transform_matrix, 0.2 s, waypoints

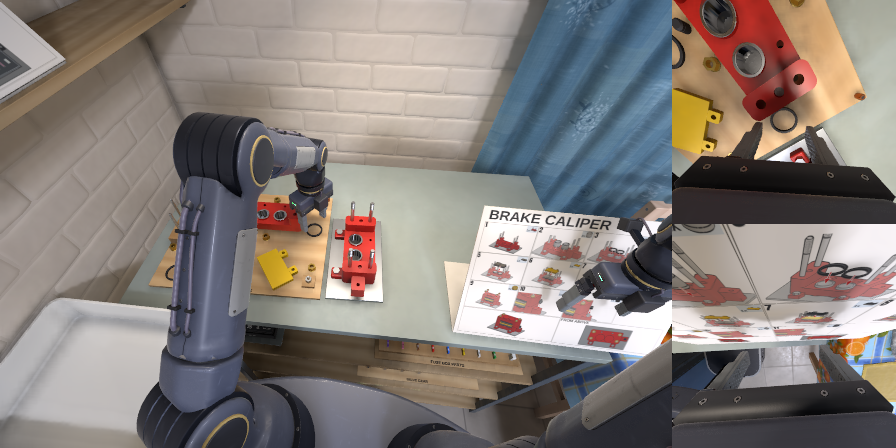R 383 -419 963, 0 0 -100, 12 -99 0, 100. L 556 183 877, 0 0 -100, 85 -53 -1, 60. Base. Head 12 50. Camera 49 15 1502, 62 13 -77, 20 -98 0
right matrix: 0.993 0.120 0.003 0.383 0.120 -0.993 -0.004 -0.419 0.002 0.004 -1.000 0.963; gripper: 0.100
left matrix: 0.526 0.850 -0.005 0.556 0.850 -0.526 0.004 0.183 0.001 -0.006 -1.000 0.877; gripper: 0.060
base: 0.000 0.000 0.000
head: 0.203 0.878

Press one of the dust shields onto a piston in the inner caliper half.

right matrix: 0.993 0.120 0.003 0.383 0.120 -0.993 -0.004 -0.419 0.002 0.005 -1.000 0.962
left matrix: 0.530 0.848 -0.003 0.556 0.848 -0.530 0.000 0.183 -0.001 -0.003 -1.000 0.872
